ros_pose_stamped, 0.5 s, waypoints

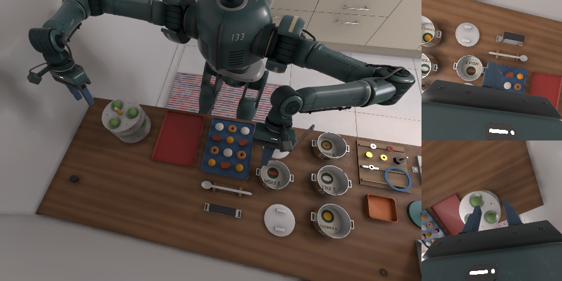R 497 -379 273, 27 1 -96, -1 -100 -1, 48. L 449 291 242, 50 9 -86, 17 -99 0, 0. Base. Camera 655 237 833, -32 -21 -93, -42 91 -6
right_pose: {position: {x: 0.4974, y: -0.3788, z: 0.2734}, orientation: {x: -0.991, y: 0.003, z: -0.137, w: 0.005}}
right_gripper: {position: 0.0481}
left_pose: {position: {x: 0.4489, y: 0.2912, z: 0.2419}, orientation: {x: -0.962, y: -0.081, z: -0.259, w: 0.023}}
left_gripper: {position: 0.0000}
base: {forward: 0.0000, left: 0.0000, turn_left: 0.000}

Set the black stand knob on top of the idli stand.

right_pose: {position: {x: 0.4982, y: -0.3790, z: 0.2727}, orientation: {x: -0.991, y: 0.003, z: -0.136, w: 0.005}}
left_pose: {position: {x: 0.4496, y: 0.2910, z: 0.2415}, orientation: {x: -0.962, y: -0.081, z: -0.258, w: 0.024}}
left_gripper: {position: 0.0003}
base: {forward: 0.1069, left: -0.0583, turn_left: 0.162}
